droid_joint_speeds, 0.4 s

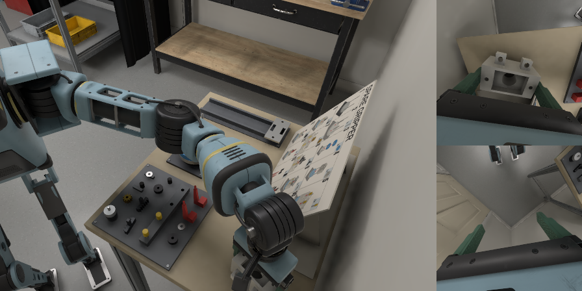R joints 159 18 -86 86 -54 107 -105, 429 -54 1186, 0 0 -100, 0 100 0, 110. L joints 118 47 -73 49 -102 100 -77, 626 503 918, 0 0 -100, -98 -22 0, 100. Torso joints 354. Base. Camera 784 299 1554, -58 35 -74, 50 87 3

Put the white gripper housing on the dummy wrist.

[0.00, 0.00, 0.00, -0.01, 0.00, 0.00, 0.00, 0.00, 0.14, 0.50, 0.14, 0.97, 0.23, 0.42, 0.02, 0.19, 0.000, 0.000, 0.000, 0.000]
